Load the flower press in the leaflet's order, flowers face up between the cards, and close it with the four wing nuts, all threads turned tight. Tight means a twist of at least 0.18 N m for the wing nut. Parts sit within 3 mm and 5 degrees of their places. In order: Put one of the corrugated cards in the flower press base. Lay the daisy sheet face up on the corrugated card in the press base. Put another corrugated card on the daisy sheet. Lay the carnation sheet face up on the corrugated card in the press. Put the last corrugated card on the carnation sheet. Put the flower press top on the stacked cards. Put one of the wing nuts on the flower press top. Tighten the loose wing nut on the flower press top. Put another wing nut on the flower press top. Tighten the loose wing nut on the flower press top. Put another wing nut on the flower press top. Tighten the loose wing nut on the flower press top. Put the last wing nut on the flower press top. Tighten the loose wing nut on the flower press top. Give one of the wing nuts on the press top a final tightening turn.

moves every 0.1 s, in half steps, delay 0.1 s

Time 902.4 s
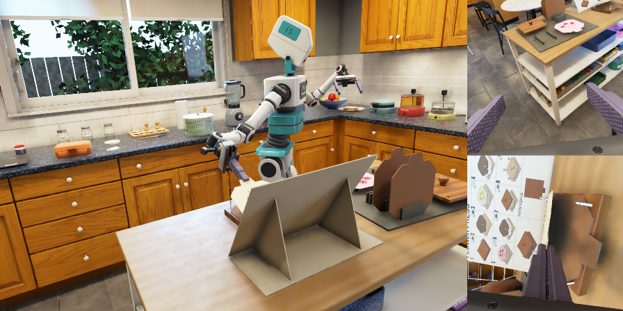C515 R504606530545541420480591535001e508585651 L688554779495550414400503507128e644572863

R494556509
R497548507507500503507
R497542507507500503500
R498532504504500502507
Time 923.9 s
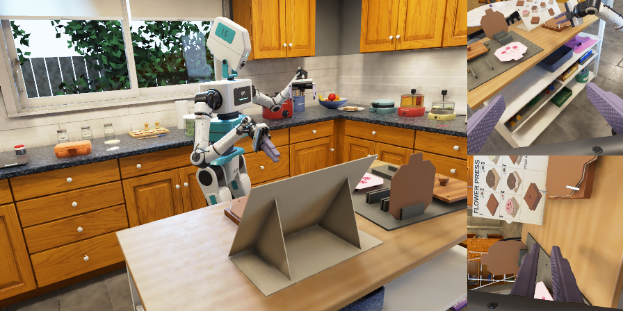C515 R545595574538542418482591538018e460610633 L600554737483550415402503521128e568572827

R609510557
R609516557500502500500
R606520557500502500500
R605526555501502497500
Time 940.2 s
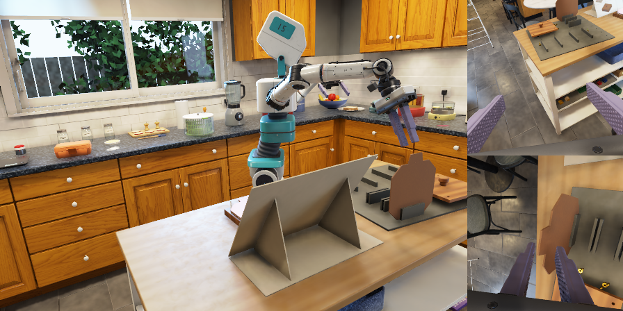C515 R637569498518587455469549582032e564514572 L660554754513550415401503486128e599572827

R511544477498500501500
R509538480
R506524487
R502512492
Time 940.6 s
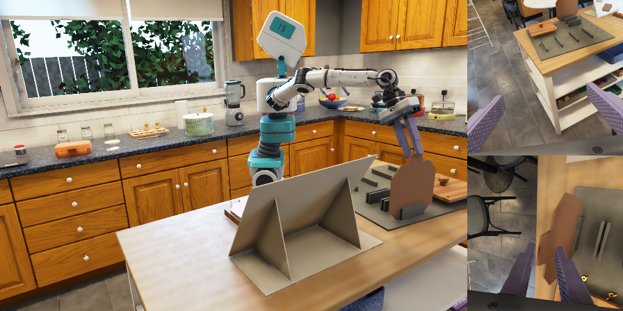C515 R639578494517587454469549581032e568517572 L660554754513550415401503486128e599572827

R501506497
hold
hold
R500500500500500500468
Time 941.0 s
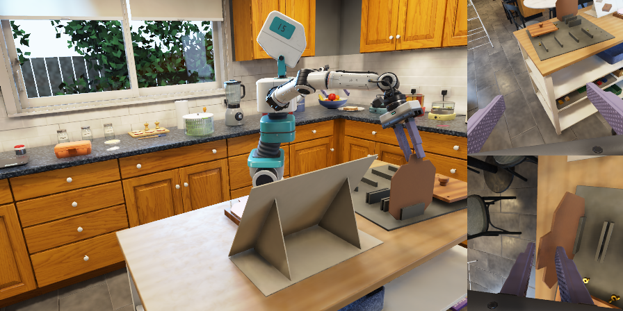C515 R639579493517587454469549581032e569518571 L660554754513550415401503486128e599572827

hold
hold
hold
hold
hold
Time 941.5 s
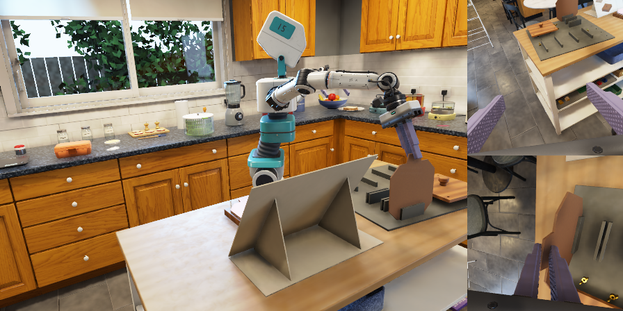C515 R639579493517588455469548582013e569518572 L660554754513550415401503486128e599572827

R501500494
hold
hold
R501490494
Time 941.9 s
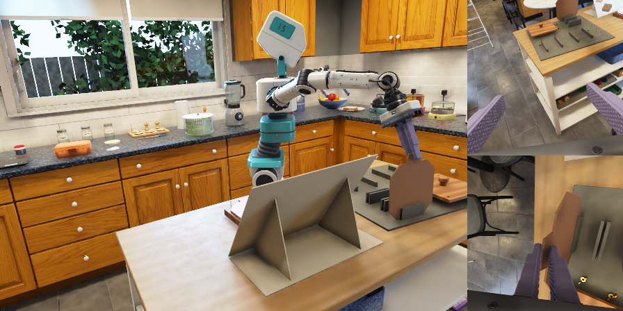C515 R639579494517588456468547582012e570518572 L660554754513550415401503486128e599572827

R501480497
R501462497
R500446500
R502456499
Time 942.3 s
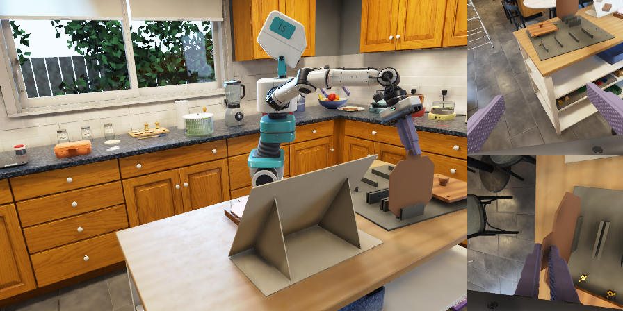C515 R638573494517588456468547582012e570516572 L659554754513550415401503486128e599572827

R503474498
R500478504
R494474518
R487462536
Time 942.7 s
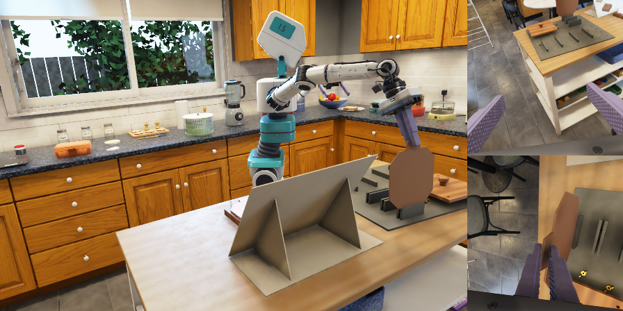C515 R638567496517587454469549581003e567513572 L660554754513550415401503486128e599572827

R476454560
R470448577
R466448589
R463450591500502500500
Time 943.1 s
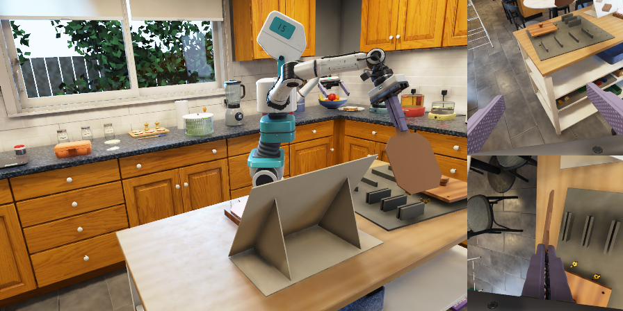C515 R632556512518586453469550581003e551510572 L660554754513550415401503486128e599572827

R464454583494502499500
R475462555483500496500
R489470523474500492500e461512498
R498480504476500491500e473512498
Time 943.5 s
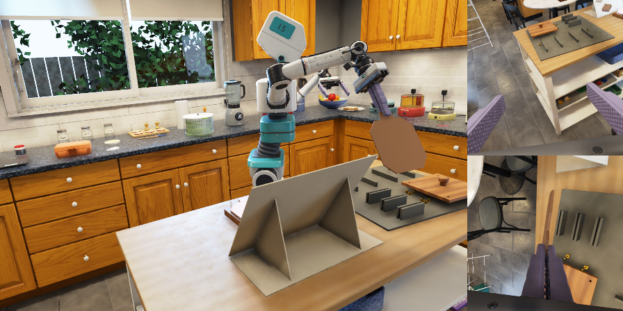C515 R627547524522579442471562573003e540512572 L660554754513550415401503486128e599572827

R501488497481500493500
hold
R502498499
R502500499500500500500
